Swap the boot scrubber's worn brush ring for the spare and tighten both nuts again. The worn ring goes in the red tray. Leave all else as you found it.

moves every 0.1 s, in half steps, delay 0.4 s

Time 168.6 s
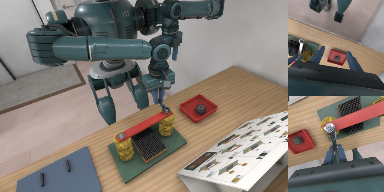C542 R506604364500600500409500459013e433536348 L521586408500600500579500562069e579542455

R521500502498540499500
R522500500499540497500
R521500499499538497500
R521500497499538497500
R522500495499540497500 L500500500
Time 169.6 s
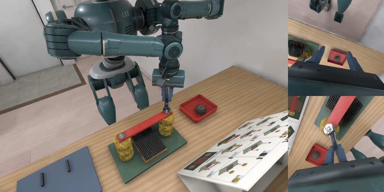C542 R516603365499600501403499525014e443534354 L520586408500600500579500562069e579542455

R523500485497540496500
R524500483497540496500
R522500482497540496500
R521500479497540496500
R522500478497540496500
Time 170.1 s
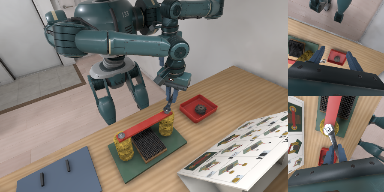C542 R520603364499600501415499553014e446535356 L520585409500600500579500562069e579542455

R521500475497542496500
R520500474496542496500
R519500471496540496500
R520500470496542496500
R518500469497542496500
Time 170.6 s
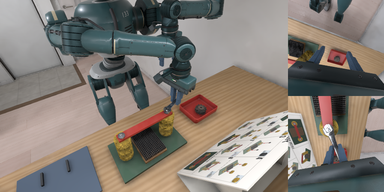C542 R524603361499600502440498580015e450536359 L520585409500600500579500562069e579542455

R516500468496540496500
R512500472495526497500
hold
R504500482496506498500
hold
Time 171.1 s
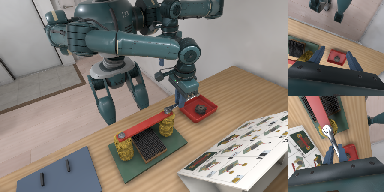C542 R527603357499600502468498595017e453537361 L520585409500600500579500562069e579542455

hold
R503500481496510498500
R504500478496516498500
R505500476495518497500
R506500474496518496500
R504500473496518496500
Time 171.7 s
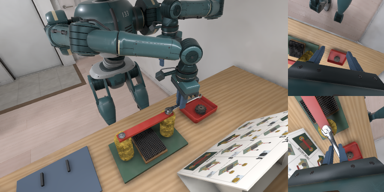C542 R527603357499600502472498596017e454537361 L520585409500600500579500562069e579542455

R502500474496518498500
R502500474496518500500
R500500473496518498500
hold
hold
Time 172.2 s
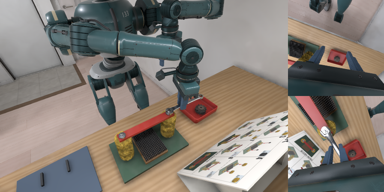C542 R528603355500600502483498599019e454537361 L520585409500600500579500562069e579542455

hold
R497500483496496500500
R496500489496488500500
R495500493496484500500
R496500498496484500500
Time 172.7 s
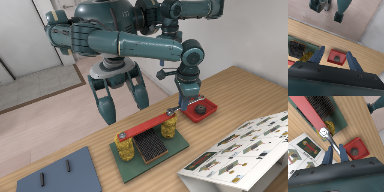C542 R528603354500600502490498599021e454537361 L521585409500600500579500562069e579542455

R511498505497490501500
R524492514499494502500
R520476510500482500500
R503462499501464498500
R474468480502438496500
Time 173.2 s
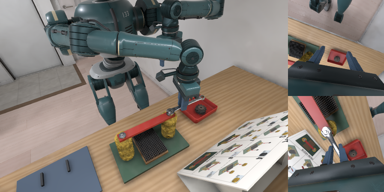C542 R528603354500600500477500597017e454537361 L521586408500600500579500562069e579542455

R451484464501418498500
R434498449499408502500
R435504456499404502500
R453500470499426502500
R476500486500462500500
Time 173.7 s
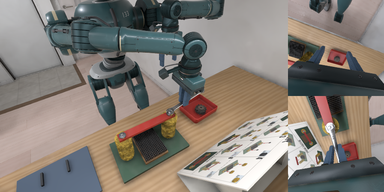C542 R527598354500600500445500583014e450534359 L521585409500600500579500562069e579542455

hold
hold
hold
R500500500500500500500
hold
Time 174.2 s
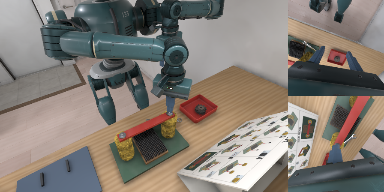C542 R515598345501600500408501538000e440534352 L520586408500600500579500562069e579542455

hold
R486494497500492500532 L493516487496496498460
R471488495500484500500 L487532473494490495500
R456482489500474500500 L478552455493486492500
R448478488502468501500 L473562446489482490500
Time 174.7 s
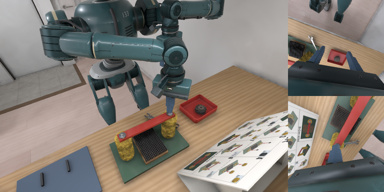C542 R515598345501600500408501538000e440534352 L521586408500600500579500562069e579542455

R442474487502466501500 L471570441487480489500
R441474488500464500500 L470572438488478487500
R439474488499464502500 L469574437488478487500
R439476488501464503500 L468574439488478487500
R439476488502464501500 L469574440488480487500
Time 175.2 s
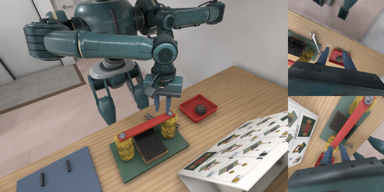C542 R507595343501600500402501522029e432532348 L516595400506600495572500569038e576546445

R439474488502464501500 L469572440489480486500
R440472486499464502500 L471570441489480486500
R442474487499464502500 L474566445491480487500
R441476488502466501500 L481552457494484490500
R439476488502466501500 L486536471495490493500
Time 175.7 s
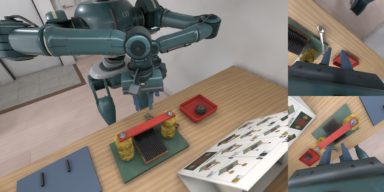C542 R490587340501600500401501486032e412529344 L507617383520597487556500583029e562557422

R439474488502464501500 L492518485
R445476488499466502500 L498506495498498499500
R457482492499474502500
R470488494500482500500
R484494496
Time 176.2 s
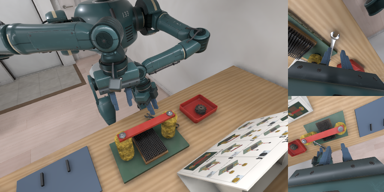C542 R475581336500600500409500458032e400528344 L502630372530594485544500590029e552564413

hold
hold
hold
hold
L515506487
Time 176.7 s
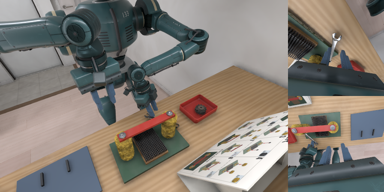C542 R465577334501600500420500440032e390528345 L502631371531594485544500590029e551564412

L533512474500502500500
L542516470
L542518470
L532516476
L521516484
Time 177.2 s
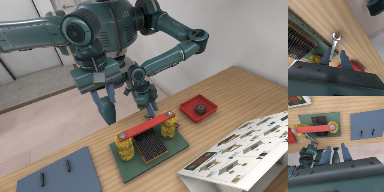C542 R465577334500600500420500440032e391528345 L504631370531594485544500590029e552564413

L513516491
L512518495
L506512496
hold
L502504501500500500470
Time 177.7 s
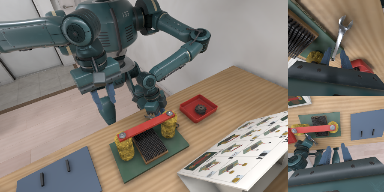C542 R465577334500600500420500440032e391528345 L512636363531594485544500590029e554565415

hold
L502504501
hold
hold
hold
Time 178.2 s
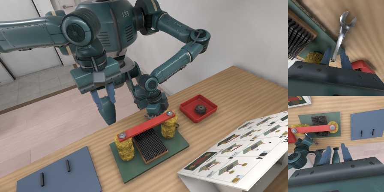C542 R465577334500600500420500440032e391528345 L513637363530594484545501589023e555565415

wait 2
L500492500
R500500500500498500500 L499478502502500501500
R500496500495492497500 L496462503502498505500
R502494501490488493500 L490456506504496509500
R504492502486482488500 L484450510508492515500
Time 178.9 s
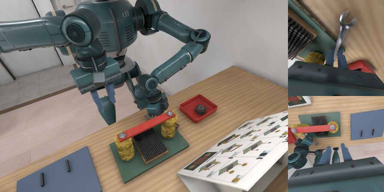C542 R465577334500600500420500440032e391528345 L513637363531594484545501589012e554565415

R504492500483476485500 L479444514510490521500
R505490503482474482500 L476436517511486528500
R507490504483474480500 L472430520513484533500
R507490504484472479500e462504510 L471430519513484533500
R507490504484472479500 L471432517511484532500
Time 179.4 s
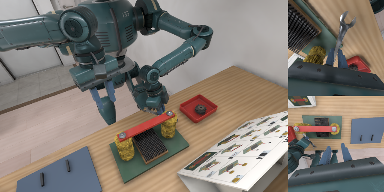C542 R466575334507599492427500432032e388528345 L511627365523597490541500591012e556562416

R506488505486474479500 L473438513510484534500
R508488506487474478500 L476442508510482534500
R508490506487474476500 L478448505508482533500
R507490508489474477500 L478454500505482534500
R507488508490474475500 L479458498505482534500
